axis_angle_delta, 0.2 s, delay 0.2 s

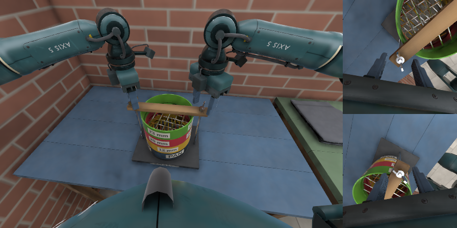R 418 -127 246, 0 0 -100, -87 -49 0, 54. L 462 98 244, 0 0 -100, -93 -38 0, 54. Base. Head -4 46. Camera 110 -6 532, 69 -5 -72, -7 -100 0

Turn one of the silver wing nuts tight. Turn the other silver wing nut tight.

right position: -0.9 -4.3 4.9
left position: -0.9 5.2 4.5; rotation: 0.62 -0.34 0.71 0.1
base: 0.0 0.0 0.0
head: 0.1 0.0
